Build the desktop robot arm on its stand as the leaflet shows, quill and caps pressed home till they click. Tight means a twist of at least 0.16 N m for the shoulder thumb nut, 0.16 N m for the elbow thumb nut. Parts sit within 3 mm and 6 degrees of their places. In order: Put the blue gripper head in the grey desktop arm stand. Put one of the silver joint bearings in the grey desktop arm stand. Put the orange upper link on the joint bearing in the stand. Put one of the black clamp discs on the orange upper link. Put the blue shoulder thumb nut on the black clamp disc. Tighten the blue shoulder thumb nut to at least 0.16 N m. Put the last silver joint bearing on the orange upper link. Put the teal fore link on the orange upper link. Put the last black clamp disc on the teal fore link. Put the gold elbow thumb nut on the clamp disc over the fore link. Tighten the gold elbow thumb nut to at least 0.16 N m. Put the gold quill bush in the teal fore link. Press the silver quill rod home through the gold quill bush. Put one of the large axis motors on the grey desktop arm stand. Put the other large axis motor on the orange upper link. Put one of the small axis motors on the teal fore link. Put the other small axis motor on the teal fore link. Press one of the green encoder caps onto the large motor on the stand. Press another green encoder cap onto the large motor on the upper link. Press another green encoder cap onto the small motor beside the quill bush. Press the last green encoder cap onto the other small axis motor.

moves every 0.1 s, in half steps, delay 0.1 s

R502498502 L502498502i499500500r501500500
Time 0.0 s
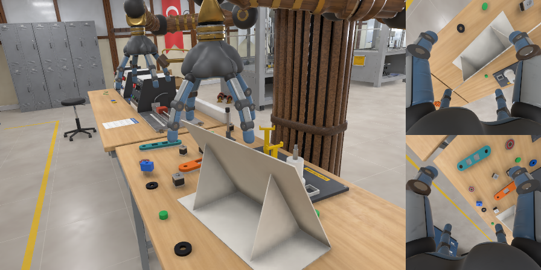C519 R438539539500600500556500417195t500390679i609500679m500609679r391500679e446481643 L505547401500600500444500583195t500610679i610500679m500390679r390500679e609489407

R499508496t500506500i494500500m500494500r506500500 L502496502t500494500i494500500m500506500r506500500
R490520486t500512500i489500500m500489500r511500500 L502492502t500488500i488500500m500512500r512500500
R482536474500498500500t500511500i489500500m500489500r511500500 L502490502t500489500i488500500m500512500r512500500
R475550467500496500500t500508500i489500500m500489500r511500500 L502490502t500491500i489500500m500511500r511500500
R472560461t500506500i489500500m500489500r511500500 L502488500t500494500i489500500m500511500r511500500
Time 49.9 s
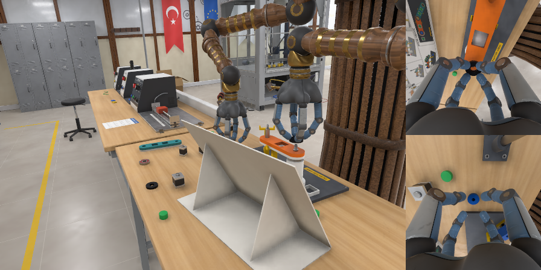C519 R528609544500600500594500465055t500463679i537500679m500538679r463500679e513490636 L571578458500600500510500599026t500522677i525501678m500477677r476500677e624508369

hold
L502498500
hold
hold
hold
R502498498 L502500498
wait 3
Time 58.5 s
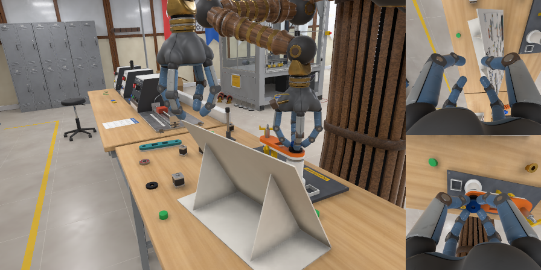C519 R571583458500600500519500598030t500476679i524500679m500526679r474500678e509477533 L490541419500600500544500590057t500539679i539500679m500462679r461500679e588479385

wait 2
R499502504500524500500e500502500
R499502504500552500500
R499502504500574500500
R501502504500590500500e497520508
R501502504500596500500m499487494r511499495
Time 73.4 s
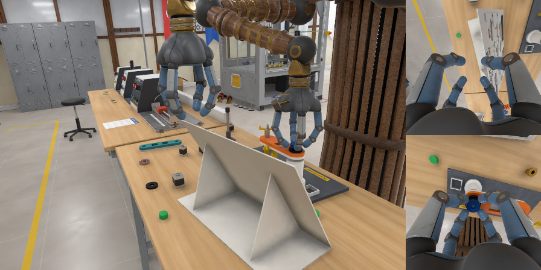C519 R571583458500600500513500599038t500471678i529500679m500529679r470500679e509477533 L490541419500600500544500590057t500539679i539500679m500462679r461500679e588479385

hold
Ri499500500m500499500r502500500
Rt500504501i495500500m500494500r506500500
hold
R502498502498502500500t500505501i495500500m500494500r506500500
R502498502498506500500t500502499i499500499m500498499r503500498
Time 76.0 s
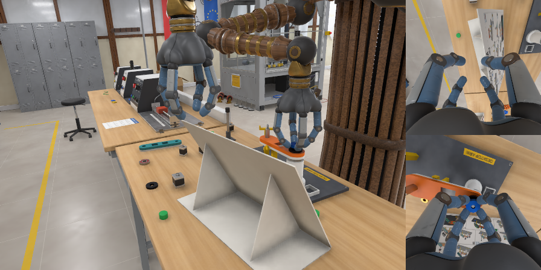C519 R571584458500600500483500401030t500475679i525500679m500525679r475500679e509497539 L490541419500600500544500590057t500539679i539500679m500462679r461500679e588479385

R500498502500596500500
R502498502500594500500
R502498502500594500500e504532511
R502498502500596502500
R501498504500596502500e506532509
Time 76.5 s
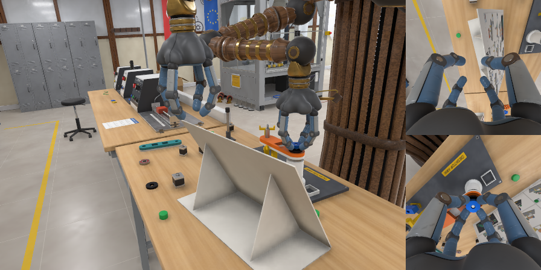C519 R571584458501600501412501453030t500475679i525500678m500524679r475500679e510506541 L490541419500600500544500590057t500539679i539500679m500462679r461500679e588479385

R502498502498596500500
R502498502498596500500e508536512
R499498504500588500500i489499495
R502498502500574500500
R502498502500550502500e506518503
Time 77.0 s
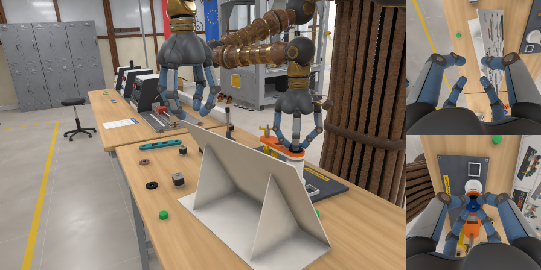C519 R571584458501600500408501538030t500475679i525500679m500524679r475500679e512515544 L490541419500600500544500590057t500539679i539500679m500462679r461500679e588479385

R502498502500520502500
hold
R502498502500500500500t500506497i492500496m499491496r509500496
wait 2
Rt500503499i496500498m500495498r505500498
R502498502500494500500t500501500i499500500m500499500r501500500
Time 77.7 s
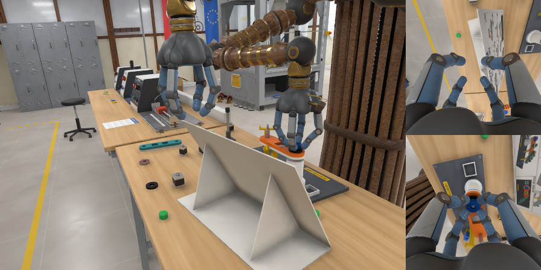C519 R571584458500600500415500552030t500475679i525500679m500525679r475500679e513518544 L490541419500600500544500590057t500539679i539500679m500462679r461500679e588479385

R502498502500474500500t500499500i501500500m500501500r499500500
R502498502500452500500t500498500i501500500m500501500r498500500
R502498502498428500500t500498499i502499499m500502499r498500499e488468498
R502498502498410500500t500497500i503499500m500503500r497500500
R499498504500404500500t500498500m501502499e489462494
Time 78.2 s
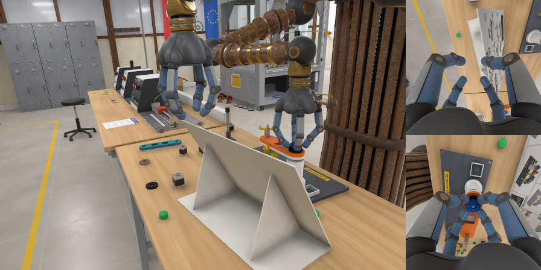C519 R571584458500600500401500510035t500472679i527500678m499527679r472500679e512514543 L490541419500600500544500590057t500539679i539500679m500462679r461500679e588479385

R501498504500404500500i501500500m501502500r498500500
R502498502500404500500e493466493
R502498502500402500500r500500499
R502498502500402500500e495466491
R502500502500402498500
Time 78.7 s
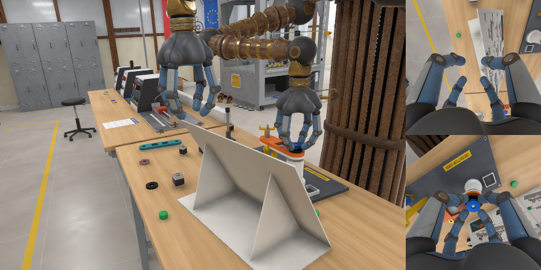C519 R571584458500600500433500426039t500471679i529500679m500529679r470500679e510504541 L490541419500600500544500590057t500539679i539500679m500462679r461500679e588479385

R500498502500404498500i501500500e495468495
R499498504500406500500
R501498504500406500500
R502498502500406500500e499474492
R500498502500406500500
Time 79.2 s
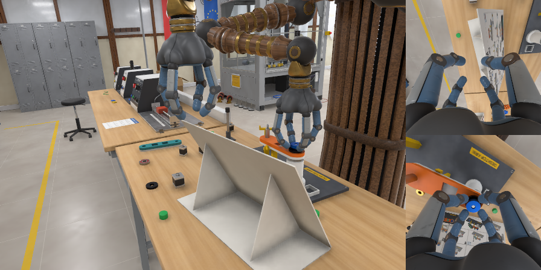C519 R571584458500600500518500402039t500471679i529500679m500529679r471500679e509496539 L490541419500600500544500590057t500539679i539500679m500462679r461500679e588479385

R502498502500408500500e499474494
R502500502500408500500
R502498502500406500500e499478496
R501498504500406500500
R502498502498408500500e498476498
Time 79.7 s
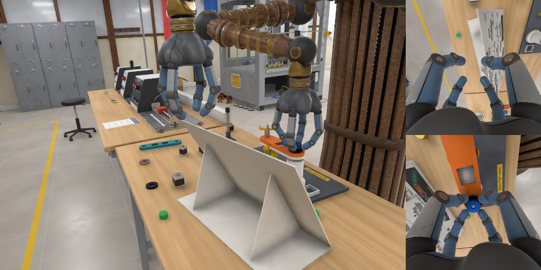C519 R571584458500600500588501453039t500471679i529500679m500529679r471500679e508488537 L490541419500600500544500590057t500539679i539500679m500462679r461500679e588479385

R502498502500408500500
R502498502500406500500
R500498502500406500500e501480496
R499498504500408500500
R501498504498408500500
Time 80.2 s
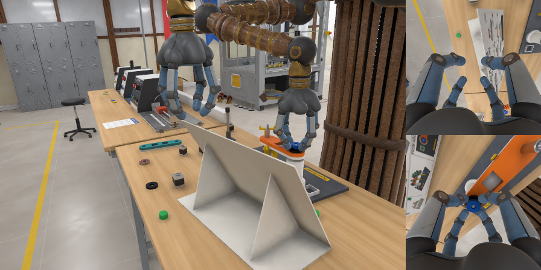C519 R571584458500600500592500540039t500471679i529500679m500529679r471500679e509482535 L490541419500600500544500590057t500539679i539500679m500462679r461500679e588479385

R501498504498408500500e500486500
R502498502500406500500
R502498502500408500500e503482492
R502500502500420500500
R500498502500438500500
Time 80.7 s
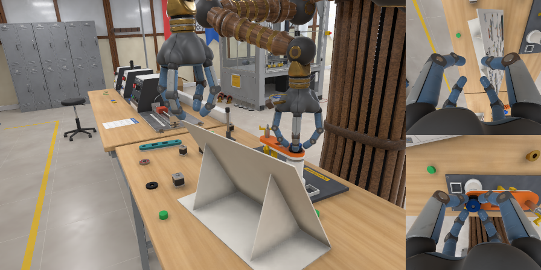C519 R571584458500600500528500596039t500471679i529500679m500529679r471500679e509477534 L490541419500600500544500590057t500539679i539500679m500462679r461500679e588479385

R502498502500466500500
hold
R501498504498498500500
hold
hold
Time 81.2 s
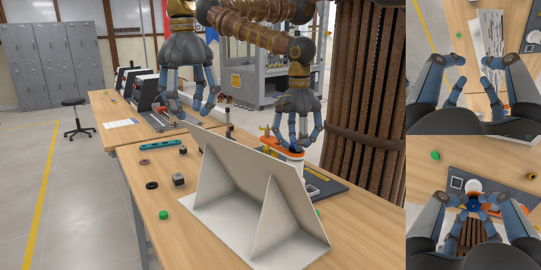C519 R571584458500600499505501600039t500471679i529500679m500529679r471500679e509476533 L490541419500600500544500590057t500539679i539500679m500462679r461500679e588479385

R502498502500502500500t500503500i498500500m500497500r502500500
Rt500506500i496500500m500494500r504500500
R502498502500502500500
R502500502500506500500t500501499i496500500m500494499r505500500
R502500502500526500500t500502499i499500500m500497499r501500500e500502500
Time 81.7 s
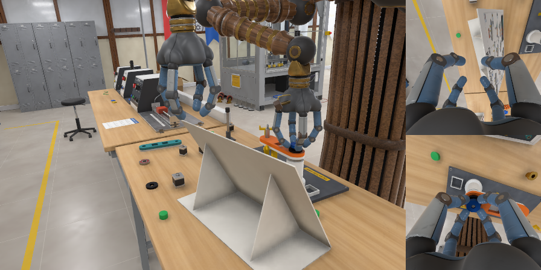C519 R571584458500600500507500600032t500474680i527500679m500526680r473500679e509476534 L490541419500600500544500590057t500539679i539500679m500462679r461500679e588479385

R502500502500546500500t500507496i492500496m499490495r507500496
R500500502500568500500t500513494i485501492m499484491r514500492
R502500502500586500500t500515493i481501490m499479489r518500490e497516506
R502498502500592500500
R502498502500592500500i483500491
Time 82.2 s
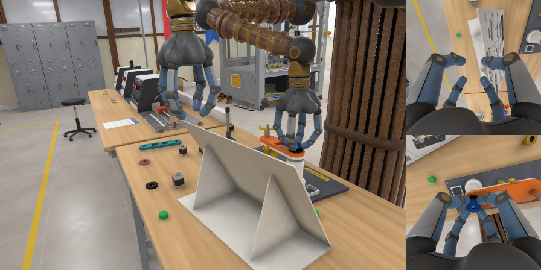C519 R571584458500600500562500579029t500476679i525500678m500525679r475500678e509479534 L490542419500600500544500590057t500539679i539500679m500462679r461500679e588479385

R502498502500592500500e499516504
R502498502500592502500
R502498502500592502500
R502498502500592500500e499524506
R502498502500592500500
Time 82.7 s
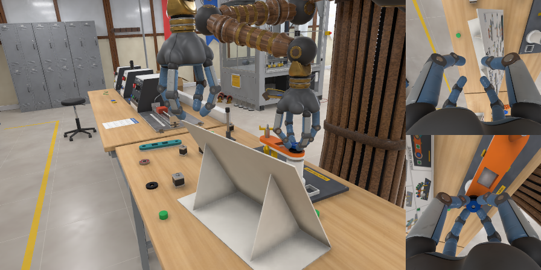C519 R571584458499600500600501502029t500476679i525500678m500525679r475500678e509484535 L490541419500600500544500590057t500539679i539500679m500462679r461500679e588479385

R502498502500594500500e499520506
R502498502500596500500
R502498502500596500500e498526510
R502498502500596500500
R502498502500596500500e501524506
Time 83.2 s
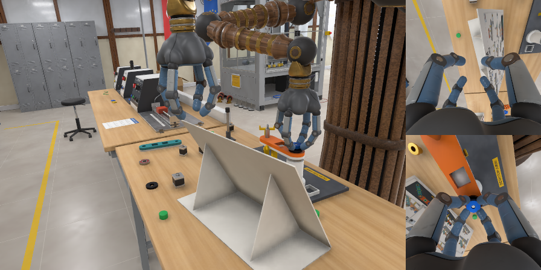C519 R571584458500600501563501422029t500476679i525500678m500525679r475500678e508490537 L490541419500600500544500590057t500539679i539500679m500462679r461500679e588479385

R502498502500596500500
R502498502500596500500
R500498502500596500500e500526510
R500498502500594502500
R502498502500580502500
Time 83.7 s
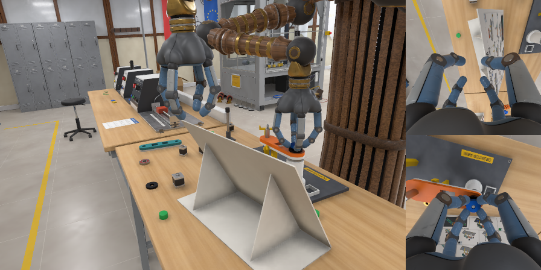C519 R571584458500600501476501403029t500475679i525500678m500525679r475499678e509497539 L490541419500600500544500590057t500539679i539500679m500462679r461500679e588479385

R500498502498562500500
R500498502498534500500e501510504
R502498502500512500500i483504491m496480489r517497492
hold
Ri483506491m494480489r517495492
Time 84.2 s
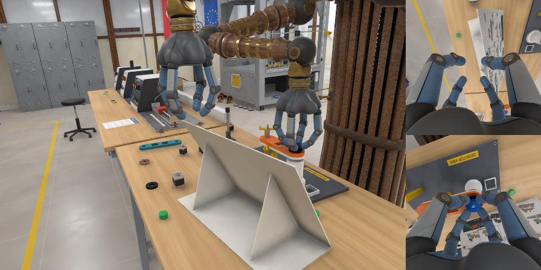C519 R571584458500600501441501419029t500476679i525497678m503525679r475502678e509501540 L490541419500600500544500590057t500539679i539500679m500462679r461500679e588479385

R500498502500502500500
R502498502500514500500
R502498502500530502500i483506491m493480490r517494491
R502498502500538502500
R502498502498540500500i483507491r517493491e501512506
R500498502498542500500
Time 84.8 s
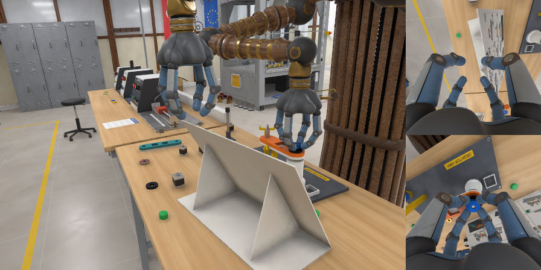C519 R571584458500600501427500431029t500475679i524497678m503524679r475502678e510504540 L490541419500600500544500590057t500539679i539500679m500462679r461500679e588479385

R502498502500542500500i484508492m492481490r517492491
R502498502500542500500
R502498502500540500500e501512506
R500498502500532500500i484509492m491481490r517491491
R502498502500498500500
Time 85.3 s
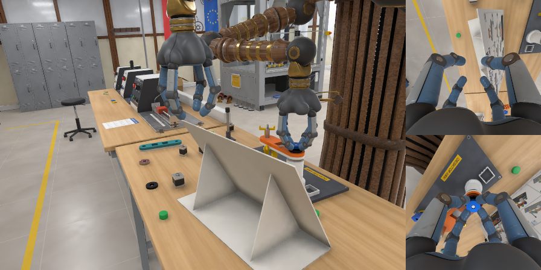C519 R571584458500600501407501463029t500475679i524497678m504524679r475502678e510507542 L490541419500600500544500590057t500539679i539500679m500462679r461500679e588479385

Ri484511492m488481490r517490491
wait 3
Rt501513494i486504493m495482491r516496492
R501496504t500506497i493504497m496492496r507496497
Rt500499500i501500500m499500500r500499500
R500492502m499501500r499499500
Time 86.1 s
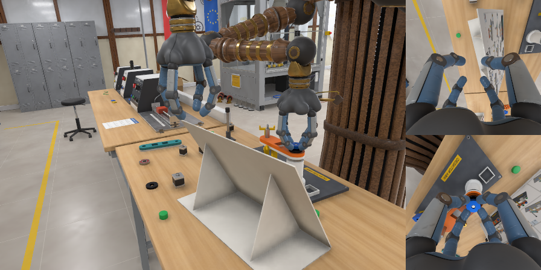C519 R571584458500600501408501461030t500475679i525498678m503525679r475501678e510507542 L490541419500600500544500590057t500539679i539500679m500462679r461500679e588479385

R499476504t500498500i501501500m499501500r498499500
R493458507t500498499i501501499m499502499r498500499
R471456515t500496500i504500500m499505500r496500500
R447464525t500491500i510501501m499510500r490500501e476474546
R422482537t500488500i514501501m498513500r486499501e472480568
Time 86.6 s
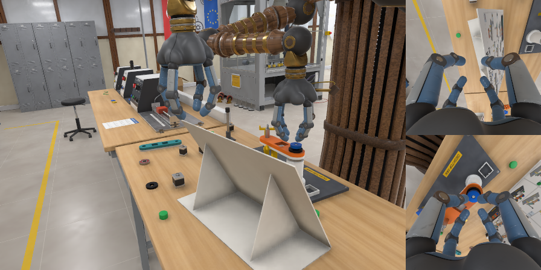C519 R566576460500600501407501462038t500470679i528499678m502529679r471501678e508504544 L490541419500600500544500590057t500539679i539500679m500462679r461500679e588479385

R407502544i511501501r490499501e473492583
R401514545e477496585
R401520543r498500500
R403524544
R405526544
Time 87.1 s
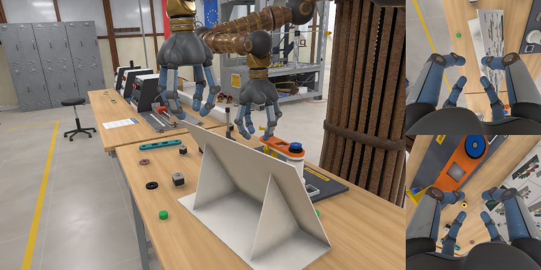C519 R540578472501600501408501462061t500460679i540500679m500540679r460500679e502501566 L490541419500600500544500590057t500539679i539500679m500462679r461500679e588479385

R403524544e494500570
R403524544e495494564
R403526544e497498560
R403526544500500502500e501502553
R403524544e503506549
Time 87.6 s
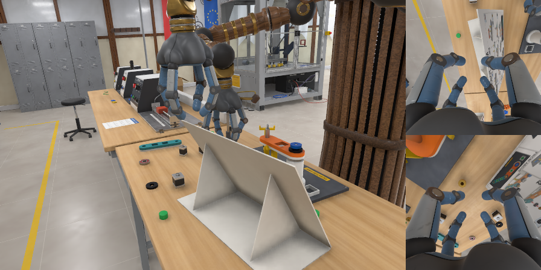C519 R513586484501600501408501462061t500460679i541500679m500540679r459500679e501501585 L490541419500600500544500590057t500539679i539500679m500462679r461500679e588479384

R403524544e504506545
R405526544498502502500e504504537
R405524544e503504527
R403524542500500502500e504506521
R403524542e504508513
